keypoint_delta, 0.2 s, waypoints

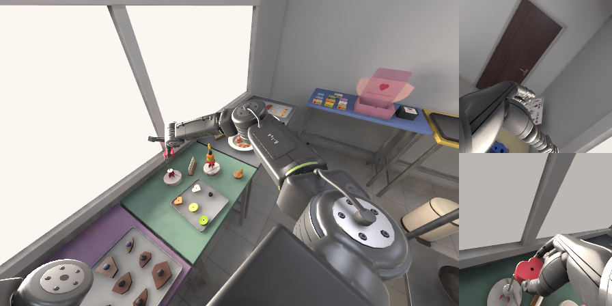R -282 498 542, -34 94 -5, -16 0 99, 26, tips 12 13 105, 12 65 105, 5 38 53, -9 36 47, -18 35 43. L -580 152 -200, -98 22 3, 2 -5 100, 81, tips 13 10 103, 18 -89 104, 3 -90 105, -11 -90 102, -24 -88 86. Base. Head -42 43. Camera 690, 0 68 73, 100 0 0

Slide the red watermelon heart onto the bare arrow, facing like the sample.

R480503490499500514502500483t504534489i505466488m500500500r500499500l500500500 L499500500501501500501501500 B500500500
